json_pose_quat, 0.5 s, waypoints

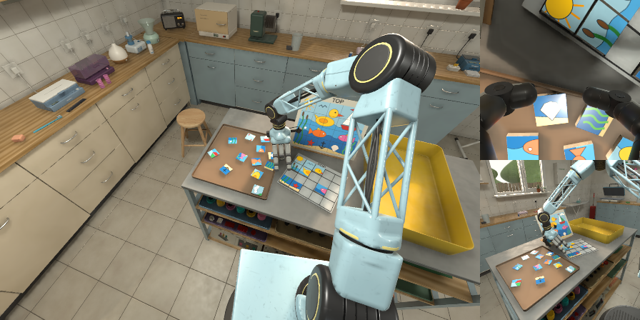R 728 83 55, -5 -24 -97, -100 -2 5, 49, tips 0 -37 159, 30 122 160, 0 35 161, -30 123 159. Base. Camera 15 214 843, 62 8 -78, 14 -99 0
{"arm": {"position": [0.728, 0.083, 0.055], "rotation": [0.103, 0.711, -0.693, 0.068], "gripper": 0.049, "thumb": [0.000, -0.037, 0.159], "index": [0.030, 0.122, 0.160], "middle": [0.000, 0.035, 0.161], "ring": [-0.030, 0.123, 0.159]}, "base": [0.000, 0.000, 0.000]}

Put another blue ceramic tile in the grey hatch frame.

{"arm": {"position": [0.736, 0.124, 0.034], "rotation": [0.095, 0.756, -0.642, 0.079], "index": [0.030, 0.126, 0.156], "ring": [-0.030, 0.125, 0.157]}}
